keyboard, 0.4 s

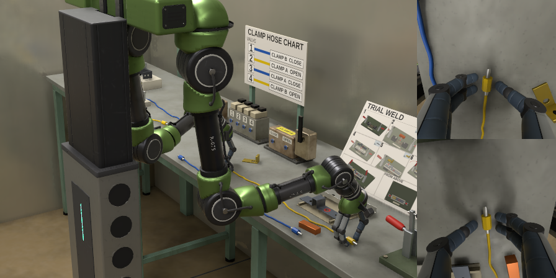R 412 960 1757, 0 100 0, -85 0 -53, 29, tips 0 -24 145, 12 23 147, -12 23 147. L 46 960 2348, 0 100 0, 85 0 52, 29, tips 0 24 145, 12 -23 146, -12 -23 146. Base. Camera 976, 0 35 94, 100 0 0

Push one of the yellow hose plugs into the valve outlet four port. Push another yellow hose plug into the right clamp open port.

R> r4 w1 L> r5 x1
